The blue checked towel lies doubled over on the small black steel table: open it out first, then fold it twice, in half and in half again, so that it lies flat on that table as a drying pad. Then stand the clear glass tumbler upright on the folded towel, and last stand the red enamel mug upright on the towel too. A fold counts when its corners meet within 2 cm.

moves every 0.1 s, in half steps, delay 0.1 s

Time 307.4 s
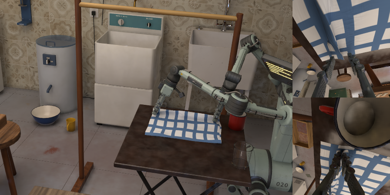C525 R598711662482597514482510402004e645631728 L522710676463593508482501402044e607669615

hold
L500500500
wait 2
L500504500
L500506500
L500508500
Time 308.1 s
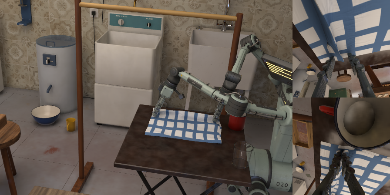C525 R598711662482597514482510402004e645631728 L522711675463593507482501402044e607670614

L500510500
L498510499
R500500500 L500500500
hold
hold
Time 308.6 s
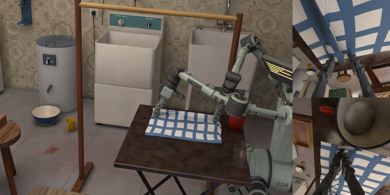C525 R598710662482597514482510402004e645631728 L523712675463593507482501402044e607670614

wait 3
L497504501
L499506502500498500508
L500506504
L500508507500500500516
L501508510
L501508510500500500520
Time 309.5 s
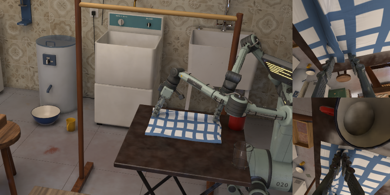C525 R598710662482597514482510402004e645631728 L523712677463593507483501401054e606670615

L499508509
L499506509
L500506507
hold
hold
